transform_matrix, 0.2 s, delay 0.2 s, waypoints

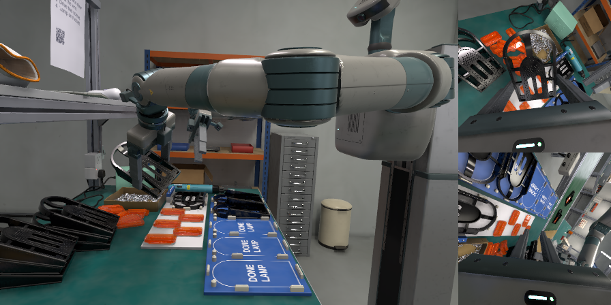R 591 -40 195, -8 81 -59, -33 53 78, 31. L 711 112 170, 14 -57 -81, -43 -77 46, 111. Base. Camera 531 885 328, -4 -99 -13, -100 3 4
right matrix: -0.939 -0.333 -0.084 0.591 -0.261 0.531 0.806 -0.040 -0.224 0.779 -0.585 0.195; gripper: 0.031
left matrix: 0.890 -0.435 0.137 0.711 -0.290 -0.772 -0.566 0.112 0.352 0.464 -0.813 0.170; gripper: 0.111
base: 0.000 0.000 0.000

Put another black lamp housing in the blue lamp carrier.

right matrix: -0.802 -0.595 -0.052 0.620 -0.182 0.160 0.970 -0.051 -0.569 0.788 -0.236 0.230
left matrix: 0.775 -0.631 -0.019 0.640 -0.338 -0.390 -0.856 0.064 0.533 0.670 -0.516 0.180; gripper: 0.100
base: 0.000 0.000 -0.001
